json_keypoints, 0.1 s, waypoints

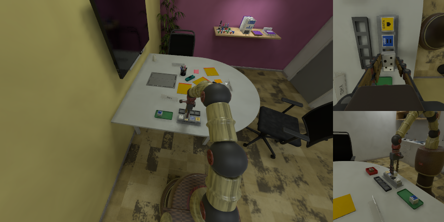R 710 55 117, 0 0 -100, -100 5 0, 44. Camera 55 198 984, 61 6 -79, 9 -100 0
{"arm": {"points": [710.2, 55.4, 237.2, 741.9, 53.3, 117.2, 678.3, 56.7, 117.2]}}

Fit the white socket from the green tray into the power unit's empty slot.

{"arm": {"points": [709.6, 53.7, 233.0, 736.0, 51.0, 113.0, 683.3, 54.7, 113.0]}}
